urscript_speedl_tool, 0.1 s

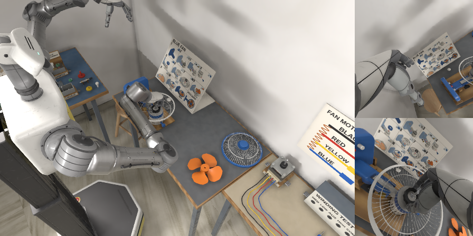R -108 1023 911, -1 100 0, 77 1 63, 29, tips 14 20 134, 16 82 136, 7 49 68, -11 47 60. L -282 645 1143, 0 100 0, -83 0 -56, 104, tips 9 10 133, 25 -112 135, 7 -113 135, -11 -113 131. Base. Camera 1959, 1 77 63, 100 -1 0

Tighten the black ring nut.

speedl(in_tool([0.000, 0.004, 0.001, 0.02, 0.05, -1.11]), a=5) # right
rq_move(184) # right
set_thumb([0.000, -0.011, 0.010]) # right
set_index([0.000, 0.000, 0.000]) # right
set_middle([0.000, 0.000, 0.000]) # right
set_ring([0.000, 0.000, 0.000]) # right
speedl(in_tool([0.000, 0.000, 0.000, 0.00, 0.00, 0.00]), a=5) # left
rq_move(0) # left
set_thumb([0.000, 0.000, 0.000]) # left
set_index([0.000, 0.000, 0.000]) # left
set_middle([0.000, 0.000, 0.000]) # left
set_ring([0.000, 0.000, 0.000]) # left
set_base([0.000, 0.000, 0.00])
